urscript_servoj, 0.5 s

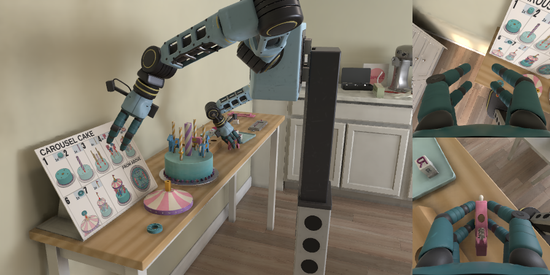R joints 6 54 -35 83 -144 95 64, 284 -489 898, -40 -42 -82, -71 70 -1, 16, tips 19 -16 131, 19 16 131, -19 14 130, -19 -14 130. L joints 40 122 -57 133 -102 42 -45, 385 457 1195, 48 13 -87, 26 -97 0, 34, tips 19 25 131, 19 -25 131, -19 -25 131, -19 25 131. Torso joints 913. Base. Camera -85 1294 1483, 27 -92 -29, -96 -28 0
servoj([0.1012, 0.9362, -0.6122, 1.4500, -2.5158, 1.6522, 1.1105]) # right
rq_move(218) # right
set_thumb([0.019, -0.016, 0.131]) # right
set_index([0.019, 0.016, 0.131]) # right
set_middle([-0.019, 0.014, 0.130]) # right
set_ring([-0.019, -0.014, 0.130]) # right
servoj([0.7058, 2.1239, -0.9909, 2.3216, -1.7846, 0.7323, -0.7768]) # left
rq_move(177) # left
set_thumb([0.019, 0.025, 0.131]) # left
set_index([0.019, -0.025, 0.131]) # left
set_middle([-0.019, -0.025, 0.131]) # left
set_ring([-0.019, 0.025, 0.131]) # left
set_torso([0.913])
set_base([0.000, 0.000, 0.0000])

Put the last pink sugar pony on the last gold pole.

servoj([0.0967, 0.9516, -0.6044, 1.4760, -2.5034, 1.6686, 1.1149]) # right
rq_move(252) # right
set_thumb([0.019, -0.014, 0.130]) # right
set_index([0.019, 0.014, 0.130]) # right
set_middle([-0.019, 0.013, 0.130]) # right
set_ring([-0.019, -0.013, 0.130]) # right
